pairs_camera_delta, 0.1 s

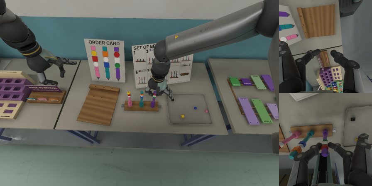R 88 8 699, 0 53 85, 100 2 -2, 13, tips 0 -17 144, 23 93 137, 0 14 146, -23 93 136. L -362 -64 542, 1 52 86, -33 81 -49, 27, tips 0 23 144, 23 -100 131, 0 -22 146, -23 -102 129. Base. Head 2 59. Camera 764, 0 -52 -86

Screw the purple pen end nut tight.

R: position x=+0 y=+0 z=+0 rotation rx=-0.1 ry=+0.0 rz=-0.1 grip=-1 thumb thumb_x=+0 thumb_y=+0 thumb_z=+0 index index_x=+0 index_y=+1 index_z=-1 ring ring_x=+0 ring_y=+0 ring_z=+0 | L: position x=+0 y=+0 z=+0 grip=+1 thumb thumb_x=+0 thumb_y=+0 thumb_z=+0 index index_x=+0 index_y=-2 index_z=-2 ring ring_x=+0 ring_y=+0 ring_z=+0 | base forward=+0 left=+0 turn_left=+0.0
